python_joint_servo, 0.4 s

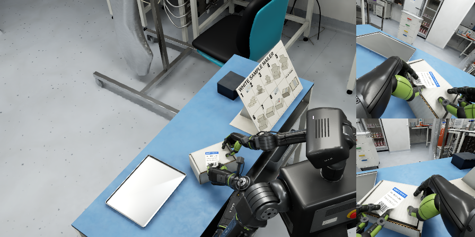R joints 61 8 -87 89 16 -48 108, 498 182 93, 5 64 -77, 99 6 11, 16, tips 16 25 124, 15 69 125, 7 43 74, -10 40 66, -21 39 59. L joints -5 34 -31 129 -38 -79 137, 440 251 90, 83 -19 -52, -26 -96 -6, 9, tips 15 -30 124, 15 -64 125, 7 -43 74, -10 -40 66, -21 -39 60. Torso joints 455. Base. Camera -613 558 1593, 67 -11 -73, -27 -96 -11
right.servo_j([1.073, 0.145, -1.523, 1.547, 0.277, -0.841, 1.879])
right.gripper.move(0.016)
right.move_thumb(0.016, 0.025, 0.124)
right.move_index(0.015, 0.069, 0.125)
right.move_middle(0.007, 0.043, 0.074)
right.move_ring(-0.010, 0.040, 0.066)
right.move_little(-0.021, 0.039, 0.059)
left.servo_j([-0.090, 0.589, -0.546, 2.244, -0.657, -1.385, 2.397])
left.gripper.move(0.009)
left.move_thumb(0.015, -0.030, 0.124)
left.move_index(0.015, -0.064, 0.125)
left.move_middle(0.007, -0.043, 0.074)
left.move_ring(-0.010, -0.040, 0.066)
left.move_little(-0.021, -0.039, 0.060)
torso.move(0.455)
base.move(0.000, 0.000, 0.000)

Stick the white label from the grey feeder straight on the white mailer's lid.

right.servo_j([1.059, 0.141, -1.534, 1.532, 0.258, -0.839, 1.880])
right.gripper.move(0.025)
right.move_thumb(0.003, 0.016, 0.124)
right.move_middle(0.007, 0.044, 0.073)
left.servo_j([-0.089, 0.588, -0.545, 2.243, -0.656, -1.387, 2.395])
left.gripper.move(0.005)
left.move_thumb(0.015, -0.034, 0.124)
left.move_index(0.016, -0.060, 0.125)
left.move_middle(0.007, -0.043, 0.073)
left.move_ring(-0.010, -0.041, 0.066)
